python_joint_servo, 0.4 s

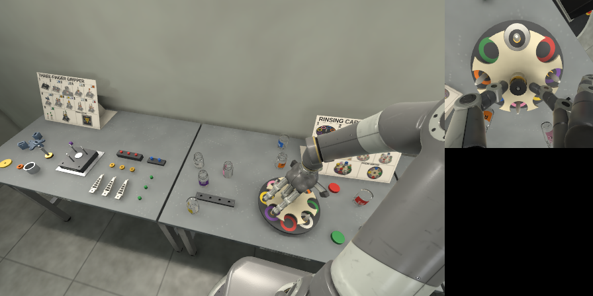R joints 30 25 31 127 -31 39 -126, 474 -10 124, -1 2 -100, -67 74 2, 42, tips 0 -34 176, 30 122 159, 0 31 178, -30 125 157. Torso joints 747. Base. Camera 16 176 855, 64 17 -75, 25 -97 0
arm.servo_j([0.520, 0.437, 0.539, 2.217, -0.540, 0.683, -2.201])
arm.gripper.move(0.042)
arm.move_thumb(0.000, -0.034, 0.176)
arm.move_index(0.030, 0.122, 0.159)
arm.move_middle(0.000, 0.031, 0.178)
arm.move_ring(-0.030, 0.125, 0.157)
torso.move(0.747)
base.move(0.000, 0.000, 0.000)

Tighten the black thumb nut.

arm.servo_j([0.519, 0.438, 0.540, 2.216, -0.542, 0.685, -2.212])
arm.gripper.move(0.038)
arm.move_thumb(0.000, -0.031, 0.176)
arm.move_index(0.030, 0.125, 0.157)
arm.move_middle(0.000, 0.028, 0.178)
arm.move_ring(-0.030, 0.124, 0.157)
